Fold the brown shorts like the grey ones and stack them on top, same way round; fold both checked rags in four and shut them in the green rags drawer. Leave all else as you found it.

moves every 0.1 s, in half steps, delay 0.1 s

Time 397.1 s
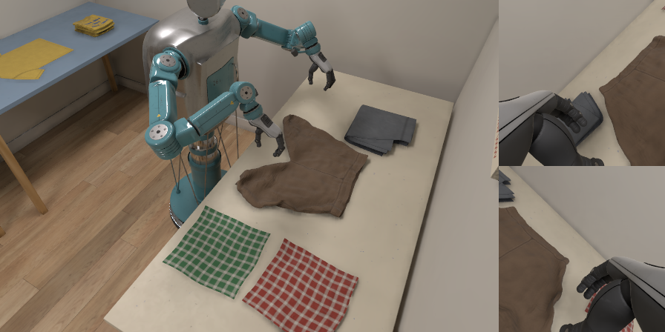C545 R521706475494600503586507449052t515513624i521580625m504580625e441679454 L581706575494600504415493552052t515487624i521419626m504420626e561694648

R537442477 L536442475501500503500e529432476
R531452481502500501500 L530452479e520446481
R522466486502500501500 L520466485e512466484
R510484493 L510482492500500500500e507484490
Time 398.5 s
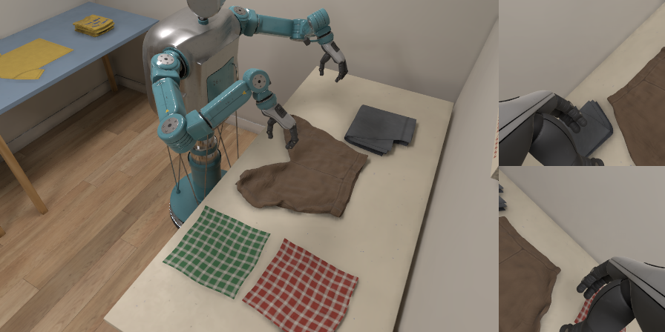C545 R528695471492600504585509449052t515513624i521580625m504580625e449675455 L588695570493600505415491552052t515487624i521419626m504420626e566682643

hold
B507496500
B517490499
R504504495 B522487499
B517490499
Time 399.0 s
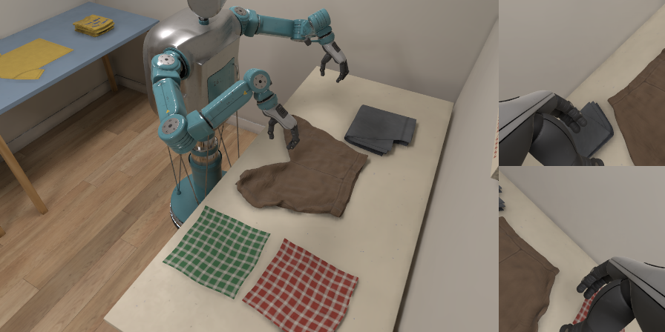C545 R531695466493600504585508449052t515513624i521580625m504580625e452675449 L590695565493600504415492552052t515487624i521419626m504420626e569682637

hold
hold
L497498505
hold
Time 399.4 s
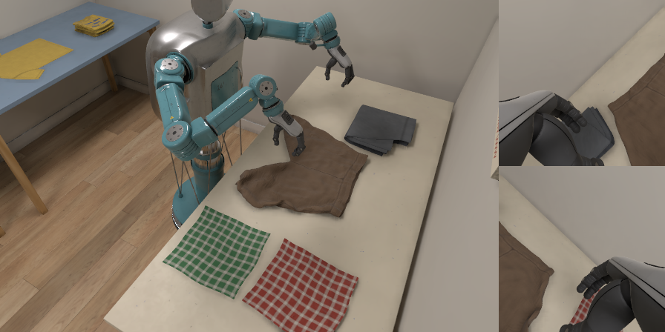C545 R532695463493600504585509449052t515513624i521580625m504580625e453675447 L592695562493600505415491552052t515487624i521419626m504420626e570682636

hold
hold
hold
hold
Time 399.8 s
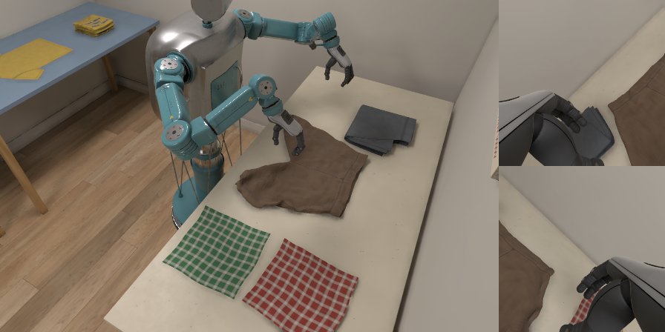C545 R532695463492600504585509449052t515513624i521580625m504580625e453675447 L592695562493600505415491552052t515487624i521419626m504420626e570682636

hold
R500504500 L500504500
R500516500e508528502 L500516500e501524494
R503532499e515556500 L503532499e504550486
